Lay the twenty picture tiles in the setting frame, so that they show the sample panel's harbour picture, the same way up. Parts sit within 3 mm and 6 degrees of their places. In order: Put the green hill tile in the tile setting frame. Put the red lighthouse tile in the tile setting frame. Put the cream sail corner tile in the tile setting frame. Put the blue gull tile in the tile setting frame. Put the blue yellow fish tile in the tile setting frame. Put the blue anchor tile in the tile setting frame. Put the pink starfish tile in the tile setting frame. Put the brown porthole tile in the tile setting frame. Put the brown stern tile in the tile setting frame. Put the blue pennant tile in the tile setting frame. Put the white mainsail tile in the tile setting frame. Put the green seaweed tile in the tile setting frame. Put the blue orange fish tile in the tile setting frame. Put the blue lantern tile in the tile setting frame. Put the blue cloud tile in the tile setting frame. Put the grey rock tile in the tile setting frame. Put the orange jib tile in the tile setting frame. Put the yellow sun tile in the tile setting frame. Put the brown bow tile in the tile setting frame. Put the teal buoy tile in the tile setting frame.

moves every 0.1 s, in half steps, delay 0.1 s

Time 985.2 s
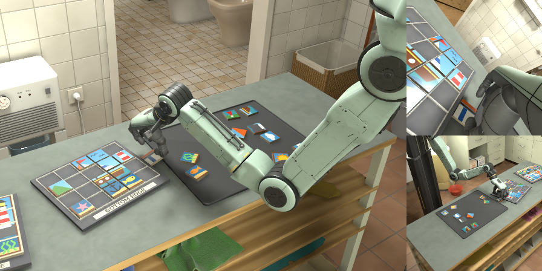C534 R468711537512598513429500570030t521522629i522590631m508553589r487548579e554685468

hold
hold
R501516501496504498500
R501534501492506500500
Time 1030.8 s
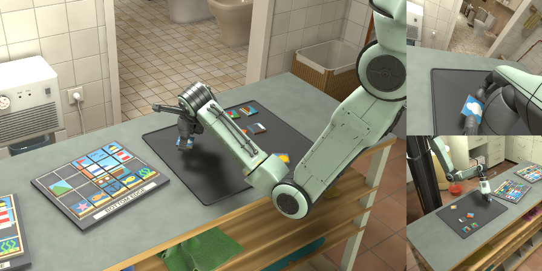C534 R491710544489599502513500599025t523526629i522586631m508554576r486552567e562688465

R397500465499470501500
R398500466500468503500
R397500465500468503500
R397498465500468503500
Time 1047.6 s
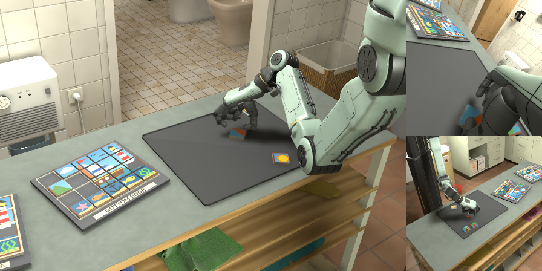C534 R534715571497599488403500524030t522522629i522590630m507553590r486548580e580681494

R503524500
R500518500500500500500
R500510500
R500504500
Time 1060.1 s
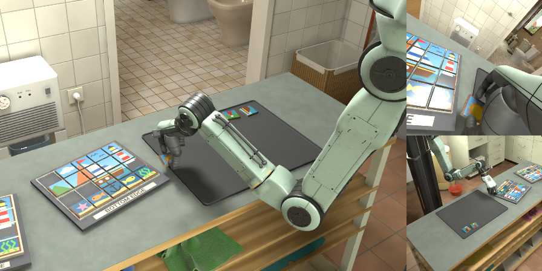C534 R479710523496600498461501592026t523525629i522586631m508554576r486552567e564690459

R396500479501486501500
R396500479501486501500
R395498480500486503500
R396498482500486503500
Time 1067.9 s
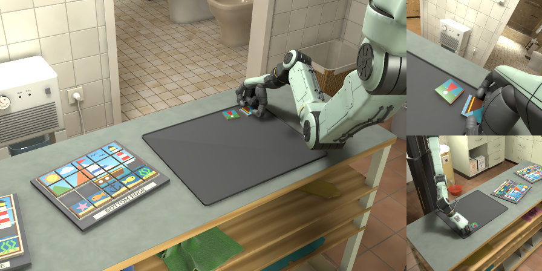C534 R547720608481597486443501582025t522525629i522587630m508553589r486549579e585672508

Rt500501500i500498500
R500498500t501504499i501495499m500500498r500500498
R500488500t500507498i501493497m500500496r500500496
R499474499t500508498i501492497
R489464491501506501500t500509498i501491497m500500496r500500497
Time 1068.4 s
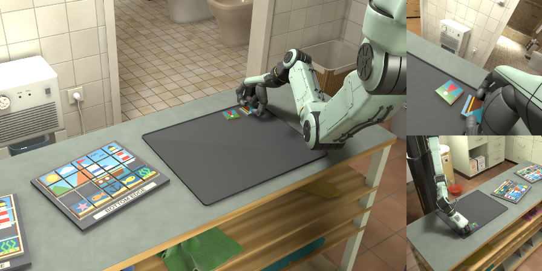C534 R547718607481597486443501582025t522525629i522586631m508553586r486549577e585672508

R477464478500512500500m500500496r500500497
R462472462500518500500t501509497m500500496r500500497
R448478450500522500500m500500496r500501497
R435488438499522501500m500500496r500501497
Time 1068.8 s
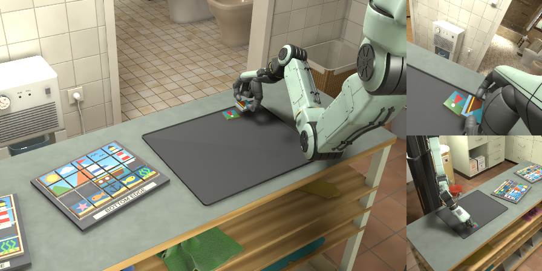C534 R541711601479597489452500588025t522526629i522586631m508553582r486549573e583676502

R428492433499522501500
R425498430499524499500m500500497r500501497
R425500430499524499500
R424500429500522500500m500501498r500501498
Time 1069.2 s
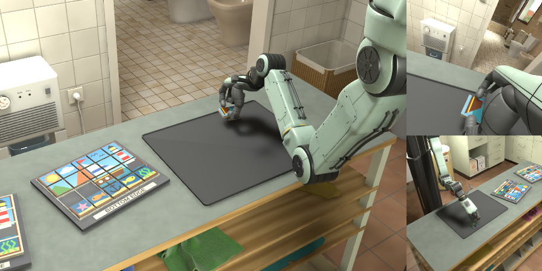C534 R525710587477597492469500595025t523526629i522586631m508553578r486550570e576684488

R425500430500522500500
R426500429499524501500t500509497m500501499r500501499
R426500429499524501500
R425500430500522500500
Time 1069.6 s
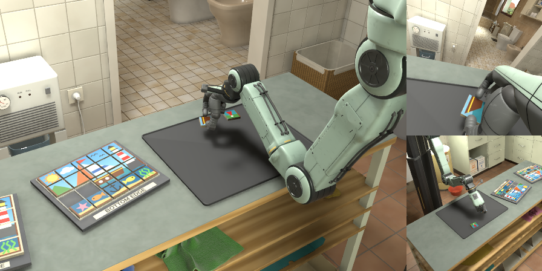C534 R508710571476597497487500599025t523526629i522586631m508554576r486551568e571688476

R424500429500522500500
R425500430497524500500
R425500430497524500500
R425500430500524500500
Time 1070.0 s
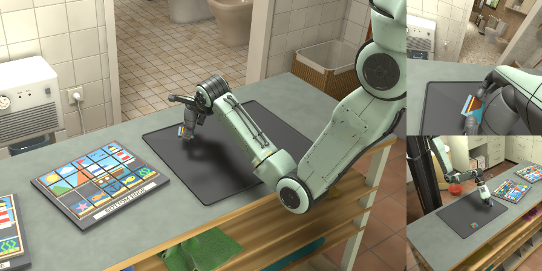C534 R491710556476597501506500600025t523526629i522586631m508554576r486551568e565688469

R425500430500522500500
R425500430499522501500
R424500429499524501500
R425500430499524499500
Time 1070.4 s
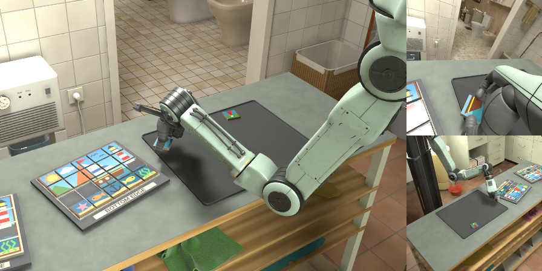C534 R475710540476597506524500597025t523526629i522586631m508554576r486551568e556686466

R425498430499522499500
R424500429499522501500
R425500430499524501500
R425498430497524500500
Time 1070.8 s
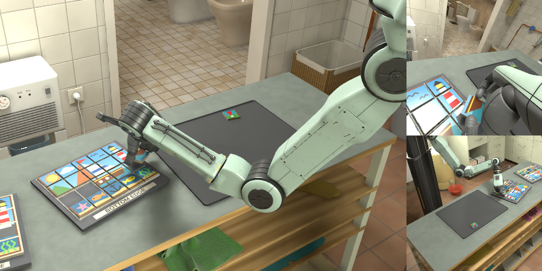C534 R458710525478597510541500591025t523526629i522586631m508554576r486551568e542681462

R425498430497522500500
R428502433500522500500
R433504436500522500500
R440506444499520501500
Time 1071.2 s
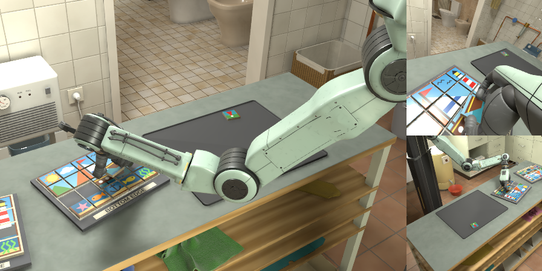C534 R441710510480597514557500582025t523526629i522586631m508554576r486551568e524670458

R450508454499518501500
R459510462497516500500
R467512470497514500500
R477510478499512501500
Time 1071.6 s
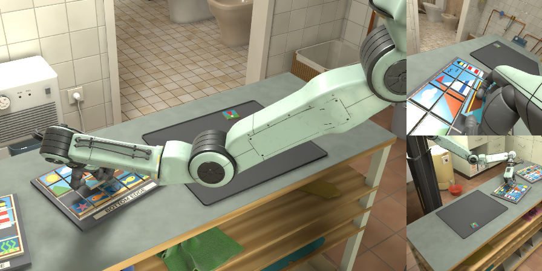C534 R431712500482597516568500573025t523526629i522586631m508554576r486551568e510656455

R489506488
hold
R501500501
hold
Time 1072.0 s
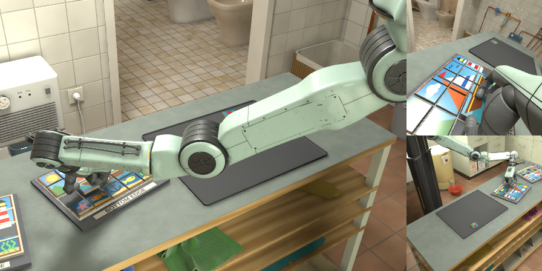C534 R429714498482597517571501570025t523526629i522586631m508554576r486551568e505649454

R500502500
R501510501
R503516500
R503516500
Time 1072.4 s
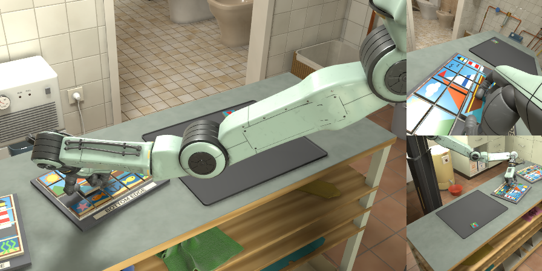C534 R429715498482597517571501570025t523526629i522586631m508554576r486551568e505650454

R500512500
hold
hold
Rt499508497
R501498501t500504499i501496499
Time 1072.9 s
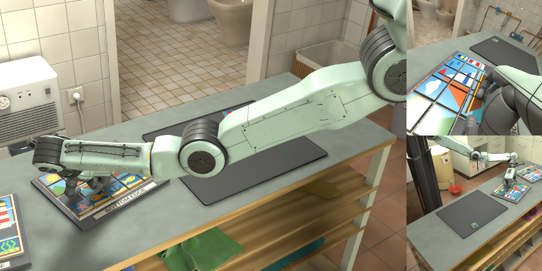C534 R429717498482597517571501570025t523526629i522586631m508554576r486551568e504649454

Rt500499500i500501500
R500498500
R500490500
R501480501t500498500i500503500m500499503r500499502
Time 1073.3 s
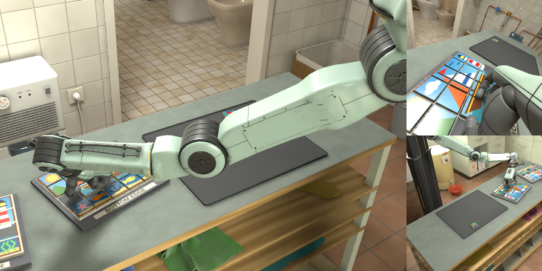C534 R429717498482597516571501570026t522525629i522587631m508554576r486551568e505649454

R512476510500498500500t500497500m500499507r500499506
R525478524499496499500r500497508
R539482540497496497500t500499500m500500507r500498508
R552484553497496497500m500500507r500499506
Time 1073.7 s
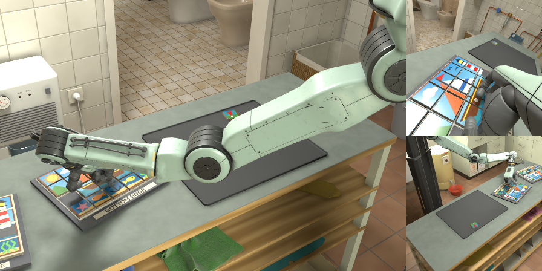C534 R432712501482597516570501571030t522522629i522590631m508553582r486550573e508654455

R564490566
R573496574499498496500m500500504r500500502
R576498577499498496500
R576500577497498497500
